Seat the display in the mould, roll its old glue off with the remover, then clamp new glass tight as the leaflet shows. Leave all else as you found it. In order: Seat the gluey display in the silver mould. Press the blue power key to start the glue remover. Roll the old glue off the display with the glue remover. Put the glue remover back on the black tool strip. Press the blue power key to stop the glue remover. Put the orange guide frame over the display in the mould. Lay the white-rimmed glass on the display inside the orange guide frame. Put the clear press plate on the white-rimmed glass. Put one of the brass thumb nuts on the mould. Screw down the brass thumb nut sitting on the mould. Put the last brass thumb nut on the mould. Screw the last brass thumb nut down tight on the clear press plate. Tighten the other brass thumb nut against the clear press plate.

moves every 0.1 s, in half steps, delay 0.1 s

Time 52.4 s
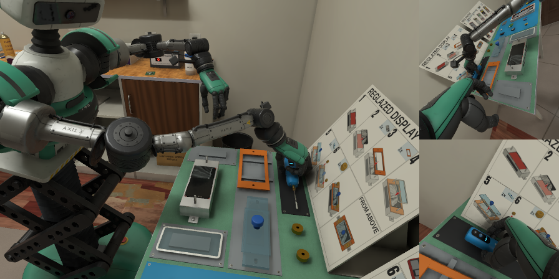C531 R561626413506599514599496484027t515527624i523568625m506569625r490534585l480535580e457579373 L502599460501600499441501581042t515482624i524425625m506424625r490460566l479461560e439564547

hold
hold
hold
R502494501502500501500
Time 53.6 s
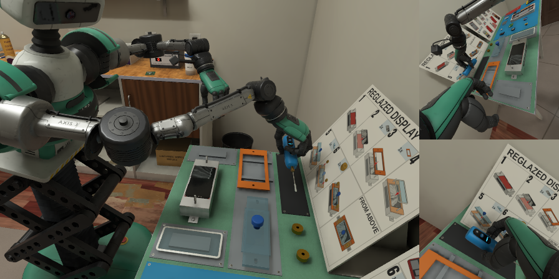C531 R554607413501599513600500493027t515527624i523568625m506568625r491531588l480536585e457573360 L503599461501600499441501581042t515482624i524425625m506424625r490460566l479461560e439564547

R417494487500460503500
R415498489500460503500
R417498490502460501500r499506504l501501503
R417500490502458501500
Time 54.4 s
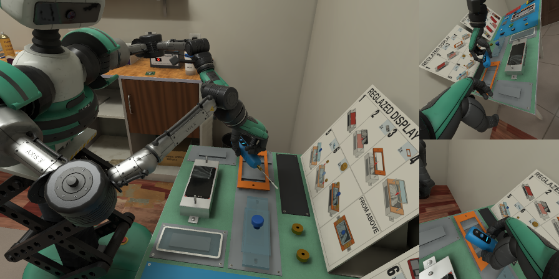C531 R521606408493599511589502546026t515527624i523568625m506568625r490537589l479539593e444583334 L503599460501600499441501581042t515482624i524425625m506424625r490460566l479461560e439564547

R418500488503458503500
R417500490502460501500
R417500490500460503500
R417500490500460503500
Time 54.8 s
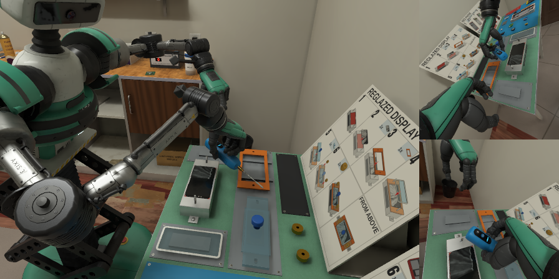C531 R504606406489599509572501569027t515527624i523568625m506568625r490537592l479539594e436585327 L503599460501600499441501581042t515482624i524425625m506424625r490460566l479461560e439564547

R417500490502460501500
R417500490502460501500
R417500490502460501500
R417500490500458503500
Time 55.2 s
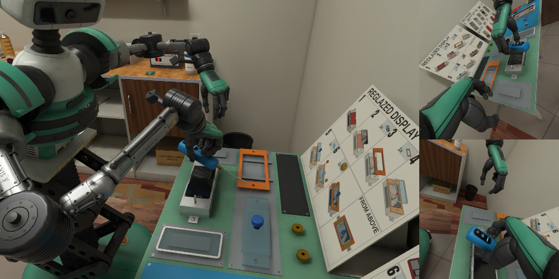C531 R487606404486599506551501586027t515527624i523568625m506568625r490537592l479539594e429586321 L503599460501600499441501581042t515482624i524425625m506424625r490460566l479461560e439564547

R418500491500458503500
R420502492500460503500e471496478
R426510492502464501500
R441526492502472501500
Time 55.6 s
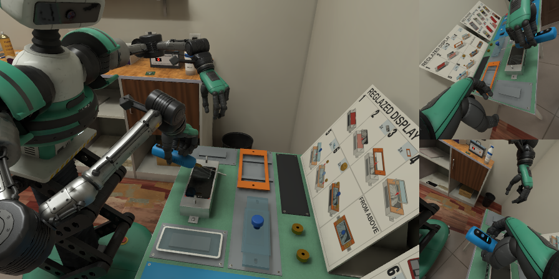C531 R471606402484599502525502597027t515527624i523568625m506568625r490537592l479539594e423586317 L503599460501600499441501581042t515482624i524425625m506424625r490460566l479461560e439563547

R461542496502482501500
R481544497500490503500
R493534499
R498518499
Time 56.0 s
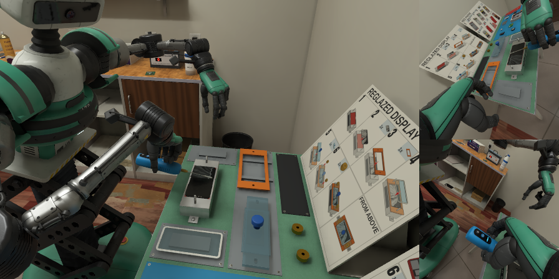C531 R464614401483599501514501599027t515527624i523568625m506568625r490537592l479539594e419588315 L503599460501600499441501581042t515482624i524425625m506424625r490460566l479461560e439563547

hold
R500500500r500495495
Rr500495494
Rr500495494
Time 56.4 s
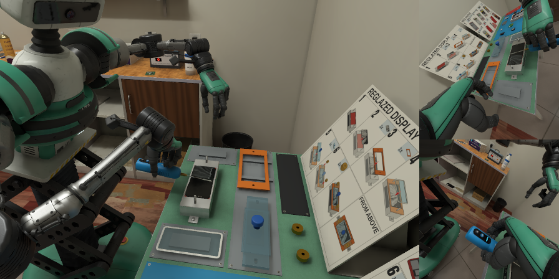C531 R464616401483599501514501599027t515526624i523568625m506568625r490534589l479539594e419589315 L503599460501600499441501581042t515482624i524425625m506424625r490460566l479461560e439563547

Rr500496496
Rt501525491r500499500
Rr500502503l501500500
hold
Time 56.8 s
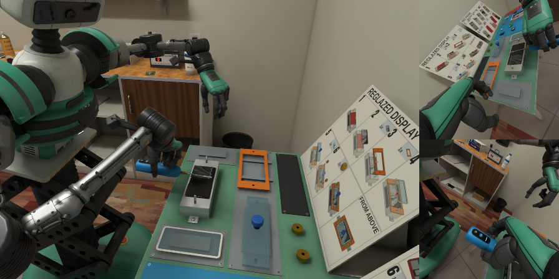C531 R464616401483599501514501599026t515526624i523568625m506568625r490531585l479539594e419589315 L503599460501600499441501581042t515482624i524425625m506424625r490460566l479461560e439563547

hold
Rr500505505
Rr500506506
Rr500506506
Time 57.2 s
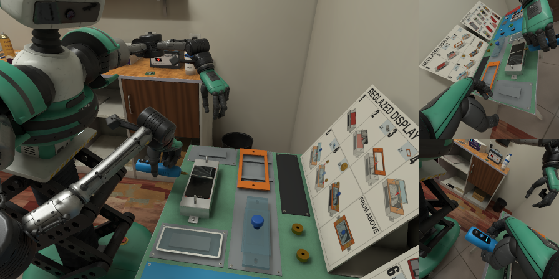C531 R464616401483598501514501599027t514527624i523568625m506568625r491534588l479539594e419589315 L503599460501600499441501581042t515482624i524425625m506424625r490460566l479461560e439563547

Rr499504505
Rr499502504
Rr499500502
hold
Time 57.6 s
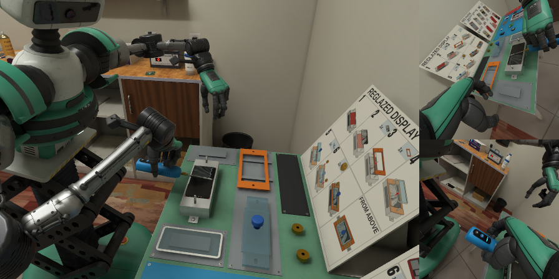C531 R464615401483599501514501599027t514527624i523568625m506568625r490536590l479539594e419589315 L503599460501600499441501581042t515482624i524425625m506424625r490460566l479461560e439563547

hold
hold
hold
hold
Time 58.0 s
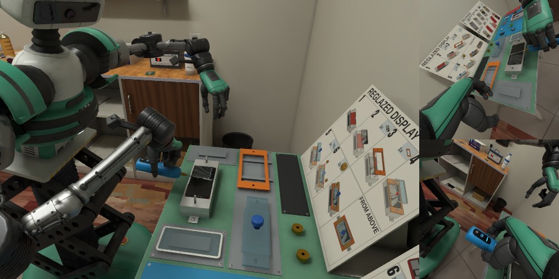C531 R464615401483599501514501599027t514527624i523568625m506568625r490536590l479539594e419589315 L503599460501600499441501581042t515482624i524425625m506424625r490460566l479461560e439563547

hold
R499500502500500497500
R496502502500498494500
R494502500501498490500
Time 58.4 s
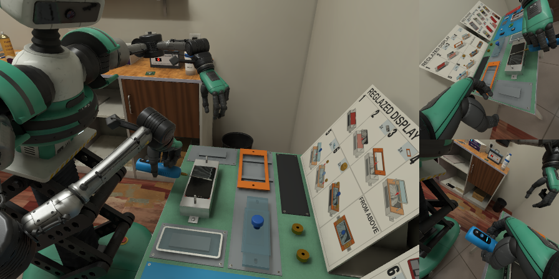C531 R464616401484599501514501599027t514527624i523568625m506568625r490536590l479539594e419589315 L503599460501600499441501581042t515482624i524425625m506424625r490460566l479461560e439563547

R494502500499498489500
R496502502499498492500
R496504502500498494500
R497506500
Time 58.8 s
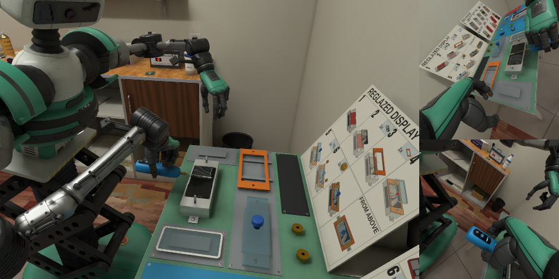C531 R463616401490600501512501599027t514527624i523568625m506568625r490536590l479539594e417589314 L503599460501600499441501581042t515482624i524425625m506424625r490460566l479461560e439563547

R498508499
R500510500
R500512500
R500512500
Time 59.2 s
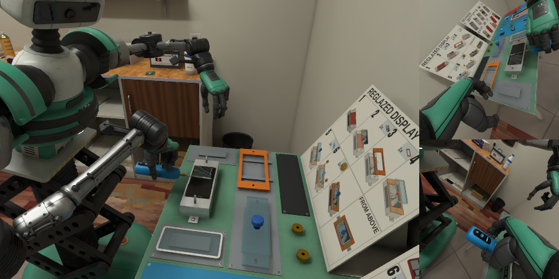C531 R463618401491600501512501599027t514527624i523568625m506568625r490535590l479539594e416589314 L503599460501600499441501581042t515482624i524425625m506424625r490460566l479461560e439563547

R500510500
R500506500
hold
Rr501499499
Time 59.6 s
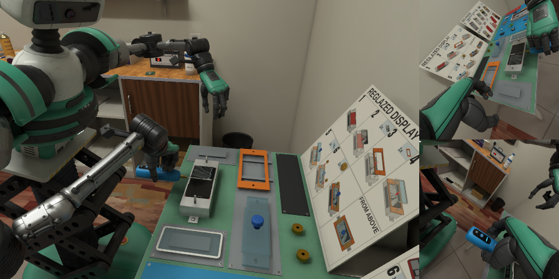C531 R463620401492600501512500599027t515526624i523568625m506568625r490535589l479539594e416589314 L503599460501600499441501581042t515482624i524425625m506424625r490460566l479461560e439563547

Rr501498498
Rr501497498
hold
Rr500499501
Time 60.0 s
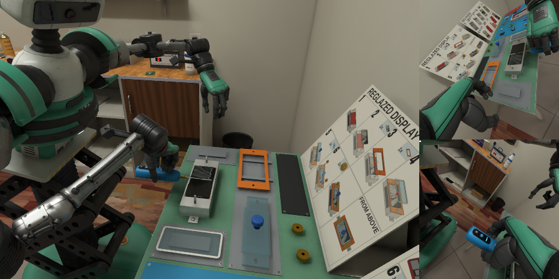C531 R463620401491600500512501599027t515526624i523568625m506568625r491533587l479539594e416590314 L503599460501600499441501581042t515482624i524425625m506424625r490460566l479461560e439563547

Rr499501503
hold
hold
hold
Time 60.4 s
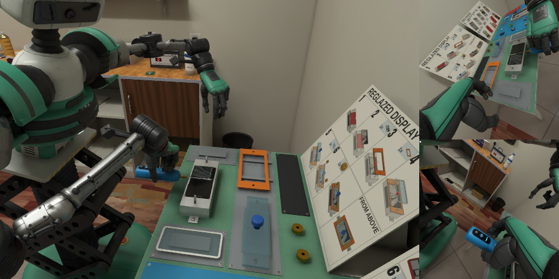C531 R463620401491600501512501599027t515526624i523568625m506568625r490532588l479539594e416590314 L503599460501600499441501581042t515482624i524425625m506424625r490460566l479461560e439563547

hold
hold
hold
hold
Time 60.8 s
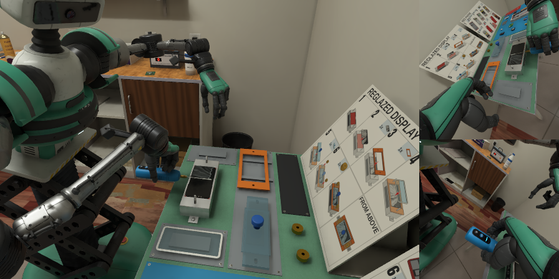C531 R463620401491600501512500599027t515526624i523568625m506568625r490532588l479539594e416590314 L503599460501600499441501581042t515482624i524425625m506424625r490460566l479461560e439563547

hold
hold
hold
hold
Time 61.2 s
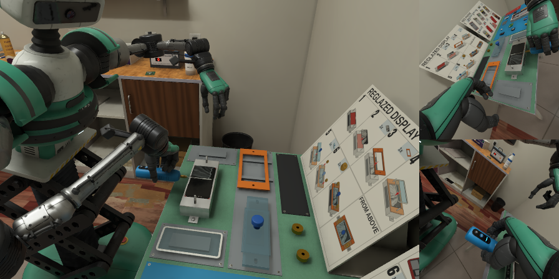C531 R463620401491600501512500599027t515526624i523568625m506568625r490532588l479539594e416590314 L503599460501600499441501581042t515482624i524425625m506424625r490460566l479461560e439563547

hold
hold
hold
R499500502
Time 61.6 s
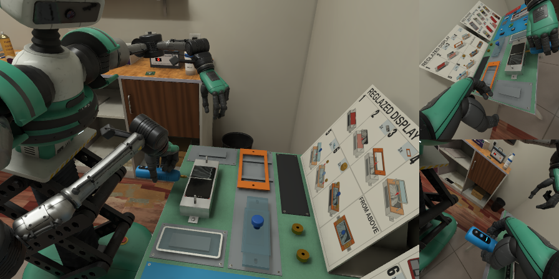C531 R463620401491600501512500599027t515526624i523568625m506568625r490532588l479539594e416590314 L503599460501600499441501581042t515482624i524425625m506424625r490460566l479461560e439563547

hold
R499502502
R500500503500500503500r500504502
R500500503r500505502
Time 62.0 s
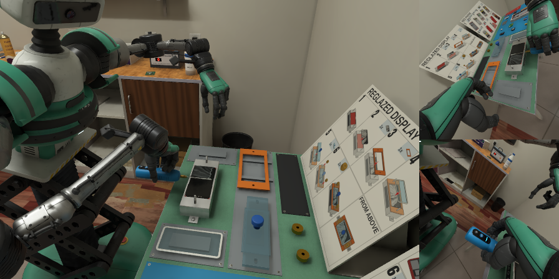C531 R463621402491600501512500599027t515526624i523568625m506568625r490532587l479539594e416590314 L503599460501600499441501581042t515482624i524425625m506424625r490460566l479461560e439563547

Rr500506503
Rr500506505
R499500502r499505507
Rt503525491r499502506
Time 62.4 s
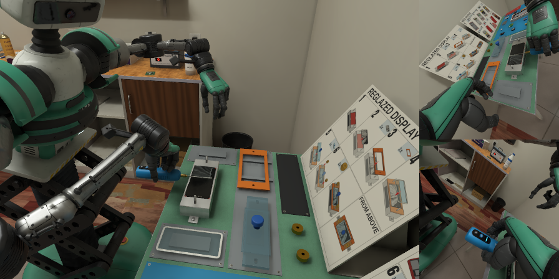C531 R463621402491600501512501599027t514527624i523568625m506568625r491536587l479539594e416590315 L503599460501600499441501581042t515482624i524425625m506424625r490460566l479461560e439563547

R500500503500500503500
hold
hold
R499500502r500498501
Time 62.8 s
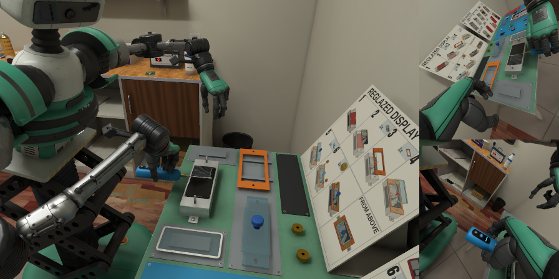C531 R463621402490600501512501599027t514527624i523568625m506568625r491535588l479539594e417590315 L503599460501600499441501581042t515482624i524425625m506424625r490460566l479461560e439563547

Rr500497501
R500500503r499497501
R500500503r499499503
Rm500489495r499501504
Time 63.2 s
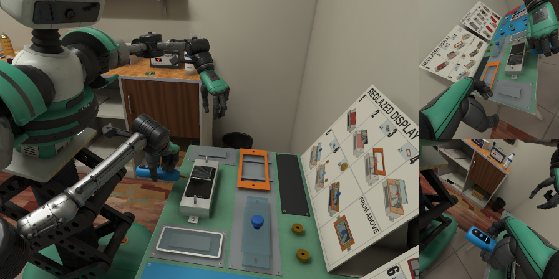C531 R463621403490599501512501599027t516526624i523568625m506567625r490532587l479539594e417590315 L503599460501600499441501581042t515482624i524425625m506424625r490460566l479461560e439563547

R499500502t500526490r500504505
hold
R500500503
hold
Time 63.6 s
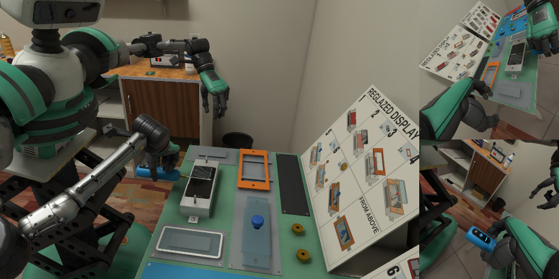C531 R463621403490600501512501599027t516526624i523568625m506567625r490533588l479539594e417590315 L503599460501600499441501581042t515482624i524425625m506424625r490460566l479461560e439563547

R500500503
hold
hold
R499500502
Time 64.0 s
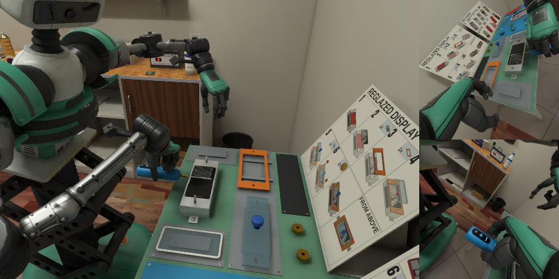C531 R463621403490600501512501599027t516526623i523568625m506568625r490533588l479539594e417591315 L503599460501600499441501581042t515482624i524425625m506424625r490460566l479461560e439563547

R500500503
hold
hold
R499500502
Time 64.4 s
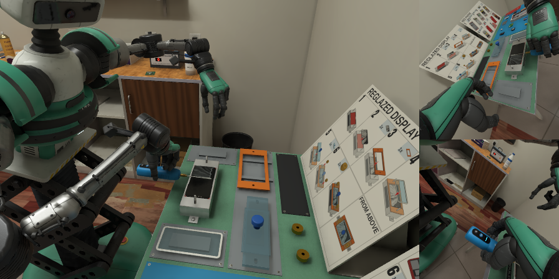C531 R463621404490600501512501599027t516526623i523568625m506568625r490533588l479539594e418591316 L503599460501600499441501581042t515482624i524425625m506424625r490460566l479461560e439563547

hold
R500500503
hold
hold
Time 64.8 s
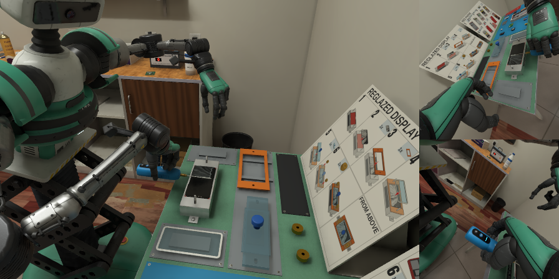C531 R463621404490600501512501599027t516526623i523568625m506568625r490533588l479539594e418591316 L503599460501600499441501581042t515482624i524425625m506424625r490460566l479461560e439563547

R499500502
hold
R500500503
hold
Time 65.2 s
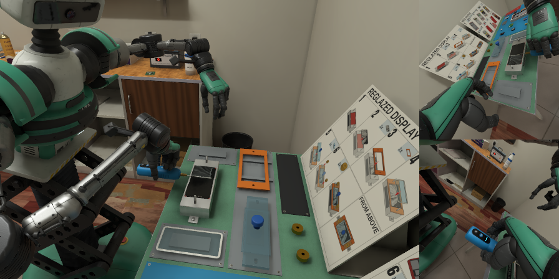C531 R463621404490600501512501599027t516526623i523568625m506568625r490533588l479539594e418591316 L503599460501600499441501581042t515482624i524425625m506424625r490460566l479461560e439563547

R500500503
hold
hold
R499498502
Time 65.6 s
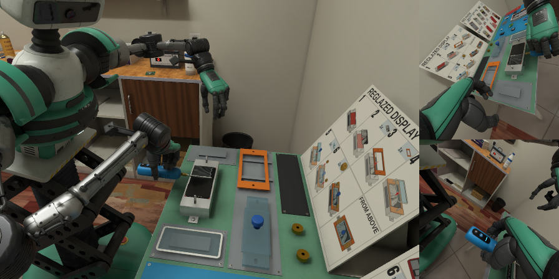C531 R463621405490600501512501599027t516526623i523568625m506568625r490533588l479539594e418591316 L503599460501600499441501581042t515482624i524425625m506424625r490460566l479461560e439563547

hold
R500500503
hold
R500500503
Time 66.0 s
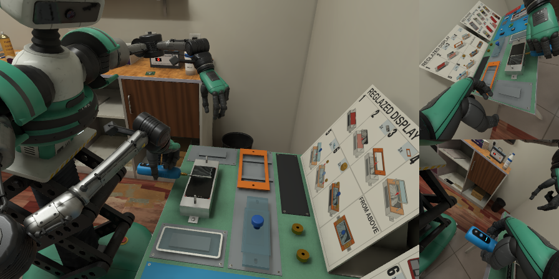C531 R463621405490600501512501599027t516526623i523568625m506568625r490533588l479539594e419591316 L503599460501600499441501581042t515482624i524425625m506424625r490460566l479461560e439563547

hold
hold
R499500502
R500500503
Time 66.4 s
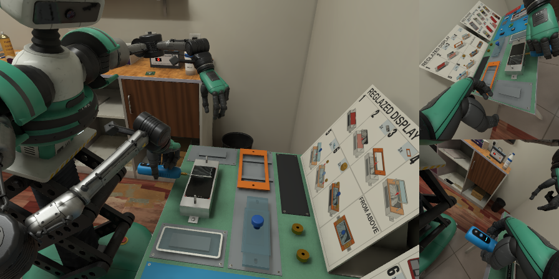C531 R463621405490600501512501599027t516526623i523568625m506568625r490533588l479539594e419591317 L503599460501600499441501581042t515482624i524425625m506424625r490460566l479461560e439563547

hold
hold
R499500502
hold
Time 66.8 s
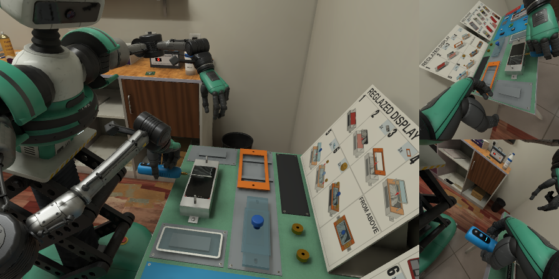C531 R464621406490600501512501599027t516526623i523568625m506568625r490533588l479539594e419591317 L503599460501600499441501581042t515482624i524425625m506424625r490460566l479461560e439563547

R500500503
hold
R500500503
hold
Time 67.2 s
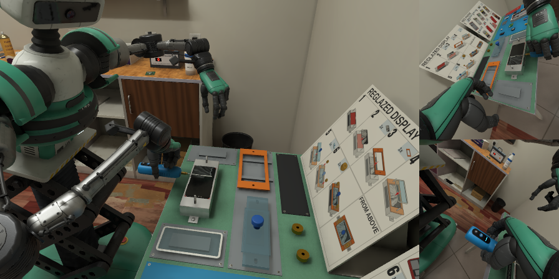C531 R464621406490600501512501599027t516526623i523568625m506568625r490533588l479539594e419592317 L503599460501600499441501581042t515482624i524425625m506424625r490460566l479461560e439563547

hold
R499500502
hold
hold
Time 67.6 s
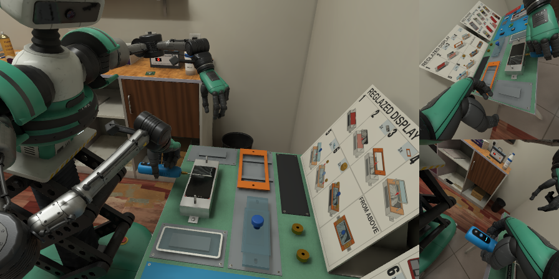C531 R463621406490600501512501599027t516526623i523568625m506568625r490533588l479539594e420592317 L503599460501600499441501581042t515482624i524425625m506424625r490460566l479461560e439563547

hold
R502500501
hold
R500500503
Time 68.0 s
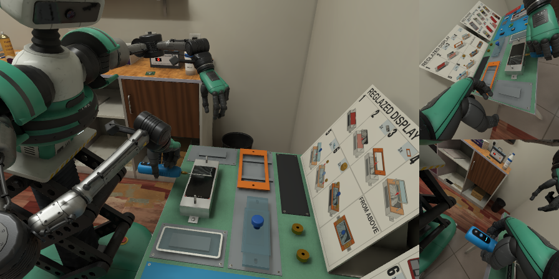C531 R464621407490600501512501599027t516526623i523568625m506568625r490533588l479539594e420592317 L503599460501600499441501581042t515482624i524425625m506424625r490460566l479461560e439563547

hold
hold
hold
R500500503
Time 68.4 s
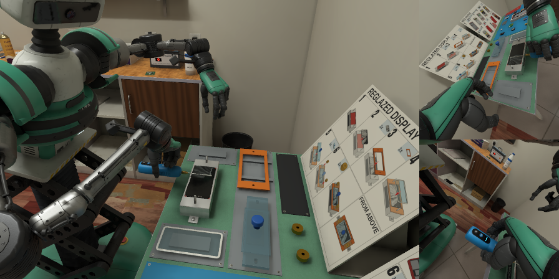C531 R464621407490600501512501599027t516526623i523568625m506568625r490533588l479539594e420592318 L503599460501600499441501581042t515482624i524425625m506424625r490460566l479461560e439563547

hold
hold
hold
R500500503
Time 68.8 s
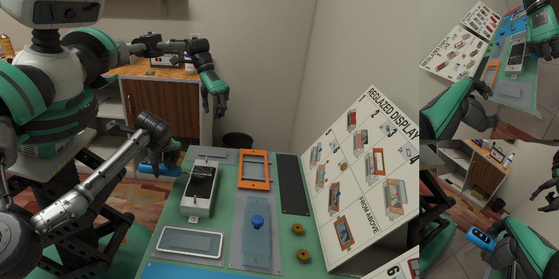C531 R464621407490600501512501599027t516526623i523568625m506568625r490533588l479539594e420592318 L503599460501600499441501581042t515482624i524425625m506424625r490460566l479461560e439563547

hold
hold
R499500502
hold
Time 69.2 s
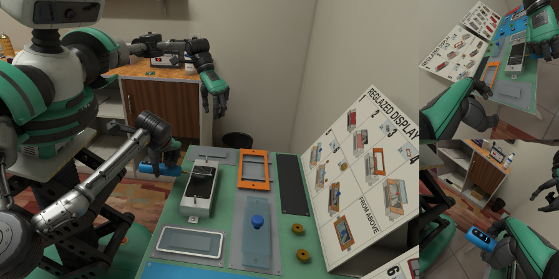C531 R464621408490600501512501599027t516526623i523568625m506568625r490533588l479539594e420592318 L503599460501600499441501581042t515482624i524425625m506424625r490460566l479461560e439563547

R500500503
hold
hold
hold
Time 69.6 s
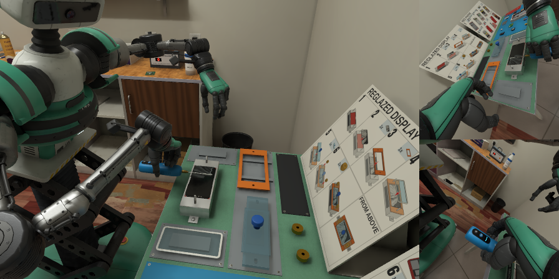C531 R464621408490600501512501599027t516526623i523568625m506568625r490533588l479539594e421592318 L503599460501600499441501581042t515482624i524425625m506424625r490460566l479461560e439563547

hold
hold
hold
hold
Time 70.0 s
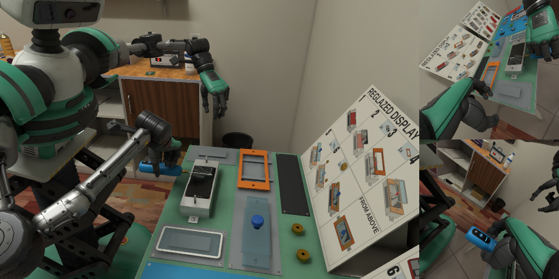C531 R464621408490600501512501599027t516526623i523568625m506568625r490533588l479539594e421592318 L503599460501600499441501581042t515482624i524425625m506424625r490460566l479461560e439563547

hold
hold
hold
hold
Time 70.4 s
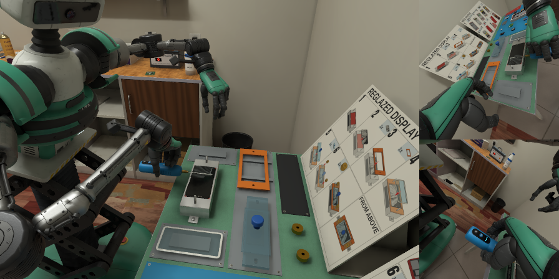C531 R464621408490600501512501599027t516526623i523568625m506568625r490533588l479539594e421592318 L503599460501600499441501581042t515482624i524425625m506424625r490460566l479461560e439563547

hold
hold
hold
hold
